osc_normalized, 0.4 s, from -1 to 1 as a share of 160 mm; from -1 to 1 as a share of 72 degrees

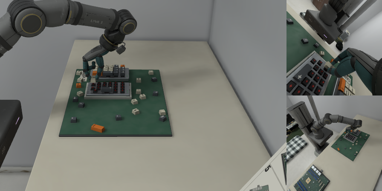R 417 224 56, 0 0 -100, -100 2 0, 4, tips 13 28 104, 14 51 105, 5 38 53. Base. Camera 520 -911 607, 5 87 -48, 100 -4 3

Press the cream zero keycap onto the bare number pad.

[-0.006, -0.001, -0.061, 0.000, 0.000, 0.000, 1.00, 0.000, 0.000, 0.000, 0.000, 0.000, 0.000, 0.000, 0.000, 0.000, 0.000, 0.000, 0.000]
